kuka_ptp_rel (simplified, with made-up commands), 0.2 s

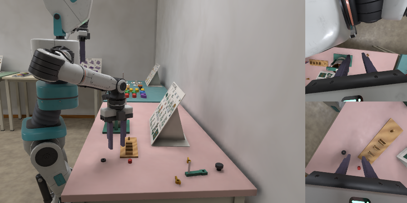R joints 84 108 -106 135 -104 73 -70, 233 -415 62, 0 1 -100, 99 16 0, 46. L joints 146 47 -89 129 146 -97 80, 207 160 387, 0 1 -100, 10 99 1, 46. Torso joints 383. Base. Camera -62 -1310 474, 45 87 -23, 89 -45 4

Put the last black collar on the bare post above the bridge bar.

R: PTP_REL {A1 -2.20, A2 7.96, A3 -3.08, A4 3.44, A5 -3.99, A6 -3.25, A7 -3.72}
L: PTP_REL {A1 -0.07, A2 -0.05, A3 -0.06, A4 0.03, A5 -0.09, A6 0.08, A7 0.00}
